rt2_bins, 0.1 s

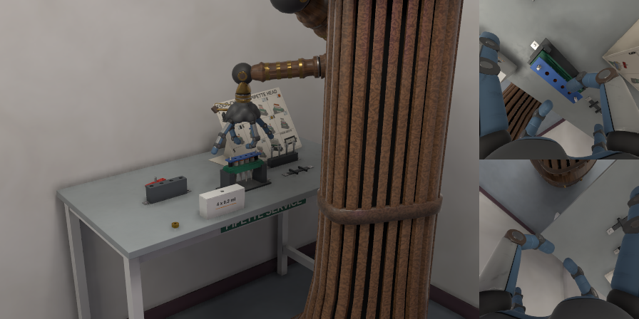R 470 -206 169, 0 -1 -100, 91 42 0, 32, tips 0 -25 163, 146 0 157, 0 26 163, -146 0 157. L 423 304 171, 1 0 -100, 92 40 0, 43, tips 0 32 163, 135 0 166, 0 -31 163, -138 0 164. Base. Camera -1631 800 909, 91 -21 -35, -23 -97 -1

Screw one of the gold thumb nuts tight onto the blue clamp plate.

0 128 128 128 128 128 128 213 128 128 128 128 128 128 128 128 128 128 128 128 128 128 128 128 128 128 198 128 128 128 129 128 127 128 128 128 128 128 127 128 128 128
